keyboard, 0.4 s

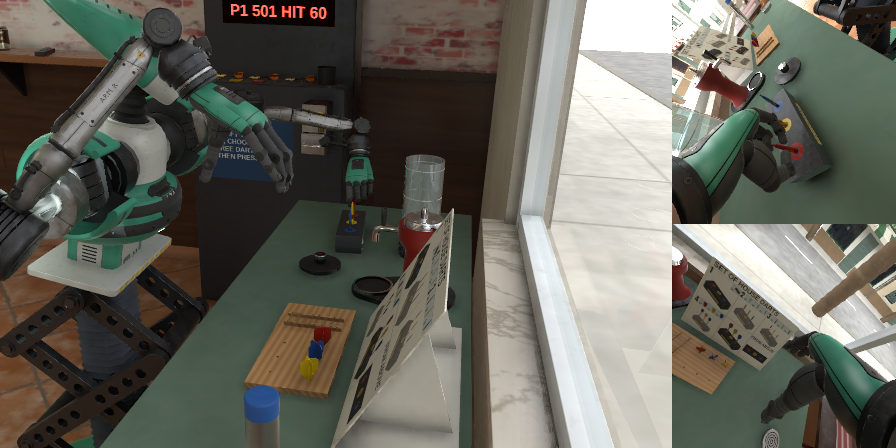R -124 263 858, 0 100 0, 99 0 -16, 96, tips 15 -12 123, 21 106 124, 4 106 125, -13 107 122, -28 104 102. L 68 591 1676, 8 100 1, 10 -2 100, 3, tips 19 -33 106, 22 -58 108, 7 -45 63, -10 -43 56, -22 -42 51. Base. Camera 669, 1 36 93, 100 -2 0

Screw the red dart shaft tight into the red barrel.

L> a1 w4 q47 z2 thumb -1 -2 1 index -3 -1 0 middle 0 1 8 ring 0 2 8 little 0 1 4
